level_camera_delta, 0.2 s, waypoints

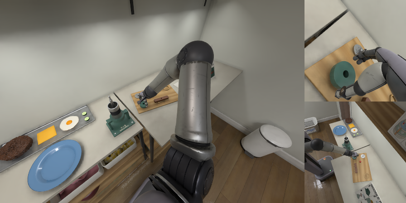R -62 531 490, 0 100 0, -52 0 85, 71, tips 12 -2 105, 20 81 105, 5 81 105, -8 34 56. Base. Head -49 47. Camera 585, 0 73 68, 100 0 0

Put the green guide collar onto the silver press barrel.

R499519500500500500501t500500500i500500500m500500500r500500500 B500500500
